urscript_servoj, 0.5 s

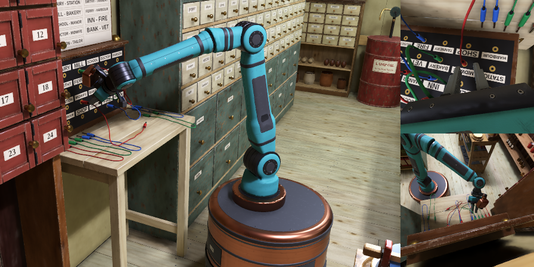R joints -49 7 100 -58 61 64, 669 439 166, 76 -25 -59, 2 93 -37, 27. Camera -354 1794 678, 35 -86 -36, -92 -39 4
servoj([-0.8481, 0.1309, 1.7468, -1.0086, 1.0700, 1.1172])
rq_move(193)

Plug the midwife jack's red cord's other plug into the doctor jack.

servoj([-1.0287, 0.1064, 1.7721, -0.9781, 1.2914, 1.3884])
